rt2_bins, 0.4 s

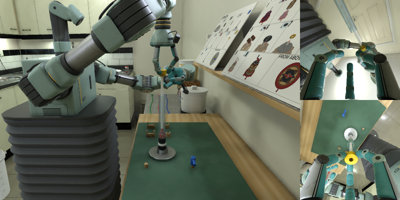R 428 -46 1226, 1 1 -100, -100 0 -1, 28, tips 0 -20 146, 22 12 146, -18 11 146. L 451 74 1171, -53 -85 0, 85 -53 0, 35, tips 0 25 147, 22 -13 146, -22 -13 147. Base. Camera 407 -809 1324, -4 96 -27, 100 3 -2

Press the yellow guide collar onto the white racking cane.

0 129 128 97 128 128 128 232 128 128 128 128 128 128 128 128 128 128 128 128 128 128 128 193 128 128 128 128 128 128 128 128 128 128 128 128
